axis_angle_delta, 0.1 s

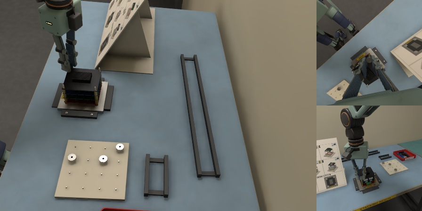R 377 183 98, 0 0 -100, 40 91 0, 17. Base. Camera 585 -499 675, 6 68 -73, 100 1 9

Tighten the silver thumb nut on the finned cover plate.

position: 0.0 0.0 0.0; rotation: 0.00 0.00 -1.00 25.2; gripper: 1.0
base: 0.0 0.0 0.0
